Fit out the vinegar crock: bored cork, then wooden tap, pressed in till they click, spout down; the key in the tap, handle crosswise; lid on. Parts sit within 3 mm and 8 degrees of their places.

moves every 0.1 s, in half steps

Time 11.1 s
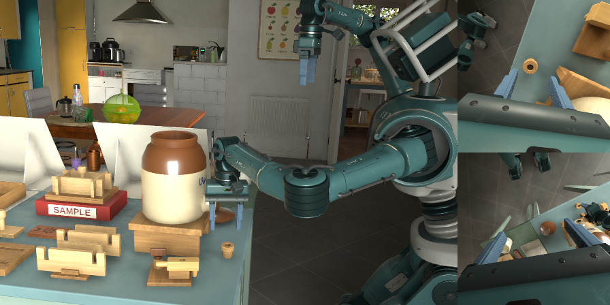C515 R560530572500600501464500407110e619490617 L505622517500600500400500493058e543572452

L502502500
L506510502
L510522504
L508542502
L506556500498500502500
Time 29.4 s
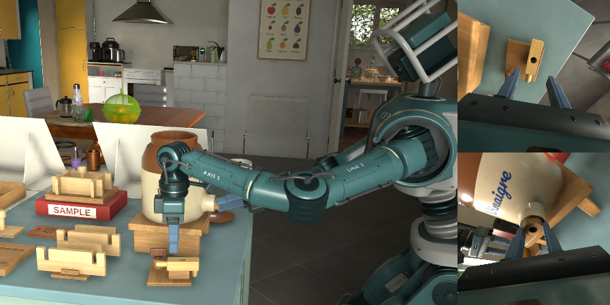C515 R498612532404525487509570571035e590605602 L475619484500600500507500400051e543576454

hold
hold
hold
R500500500500500500512
R508498500 L504508504
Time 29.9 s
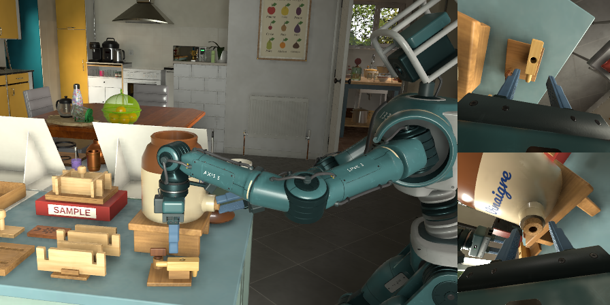C515 R499612532404525487509570571059e590605602 L475619484500600500507500400051e543576454

R518498501500500502509 L506520508502502500500
R532494503 L506540508
R544490508 L506556504
R557488521 L504556502
R568490541 L502548500500500500460
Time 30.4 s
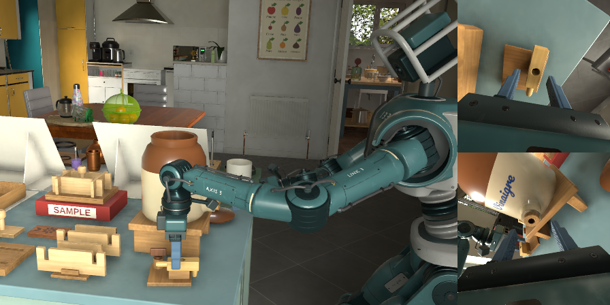C515 R511610535404524487508570571065e594608608 L476631485500600501506501400051e545580454

R573492563 L500530500500500500460
R570496581 L500510500500500500460
R564500593 L500500500500500500462
R558500601 L500500500
R551502604
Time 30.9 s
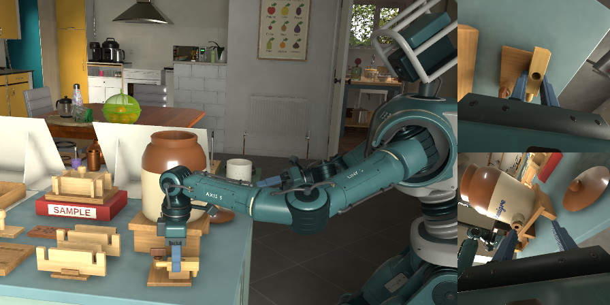C515 R528609559404524487508570571065e608611631 L476634485501600501506501400023e545582455

R547504606
R541506602e576468592
R538506596e574462581
R529504577 L500496500
R522504555 L500490500
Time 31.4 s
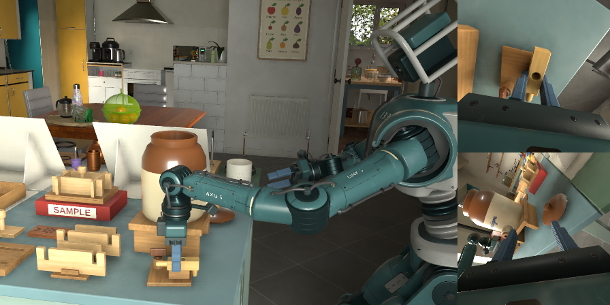C515 R539611583404524487508570571065e628604654 L476633485501600501506501400023e545582455

R513502531 L500474500
L502458502
L516444511500502500500
L533434522
L553438534500504498500
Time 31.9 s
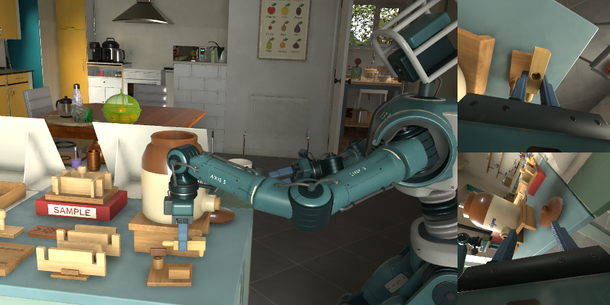C515 R540611586404524487508570571065e631602657 L481619489500600500505500400023e545578452

L568448547500506498500
L579460558500508498500e511492478
L583468564500508500500e507484482
L585478570500508498500e500486494
L585484578500510498500e494486504
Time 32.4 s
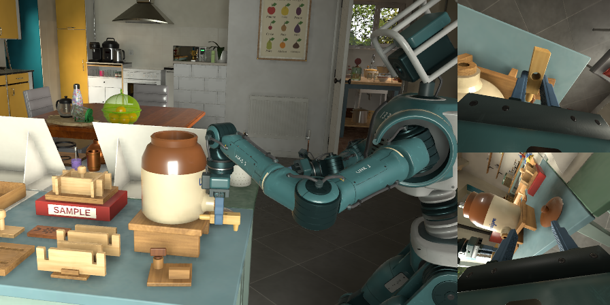C515 R540611586404524487508570571065e631602657 L503610505500600500498500400023e548575447

L578490586500510498500e483480517
L572494591502508498500e476486533
L558498595502508498500e470492551
L542500594500508500500e467490559
L520502579500506500500e471492559
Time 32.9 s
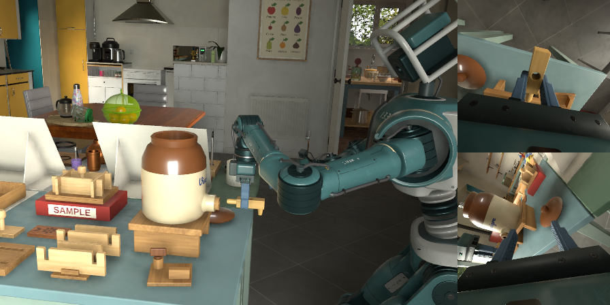C515 R540611586404524487508570571065e631602657 L519609529500600499490499401023e541572457

L501500558502504500500
L495500532
L497500512
hold
hold
